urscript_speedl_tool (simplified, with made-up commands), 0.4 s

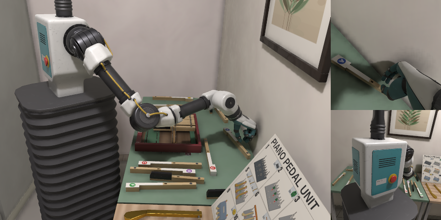R 338 613 1048, 3 100 1, 97 -3 23, 8, tips 15 37 123, 23 61 125, 6 61 124, -10 40 64, -21 39 58. Base. Camera 665, 1 42 91, 100 -2 0

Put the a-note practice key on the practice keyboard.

speedl(in_tool([0.000, 0.000, 0.000, 0.00, 0.00, 0.00]), a=5)
rq_move(213)
set_thumb([-0.003, -0.026, 0.008])
set_index([0.003, 0.008, 0.006])
set_middle([0.000, 0.008, 0.006])
set_ring([-0.001, 0.000, 0.011])
set_little([0.000, -0.001, 0.011])
set_base([0.000, 0.000, 0.000])
